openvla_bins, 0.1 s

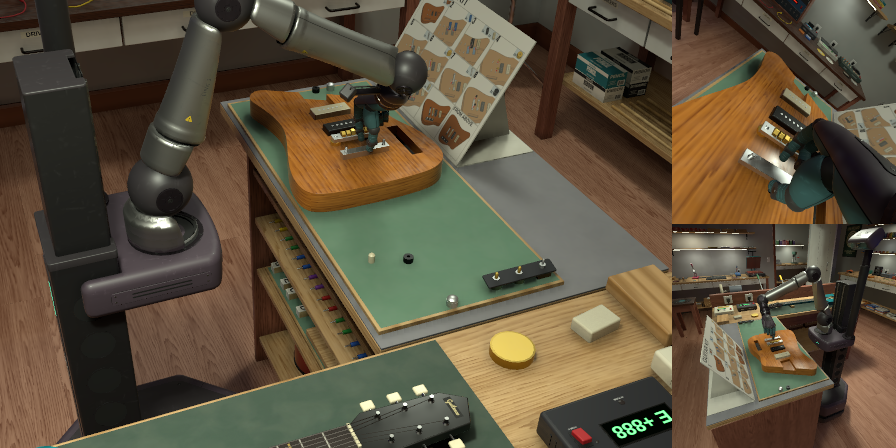R 60 -169 1768, -5 79 61, -38 -58 73, 15, tips 15 26 125, 15 68 126, 6 43 72, -10 41 63, -21 39 59. Base. Camera 1831, 2 -81 -58

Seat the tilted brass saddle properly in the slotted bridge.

128 128 128 128 128 128 40 128 128 128 128 128 128 128 128 128 128 128 128 128 128 129 128 128 128
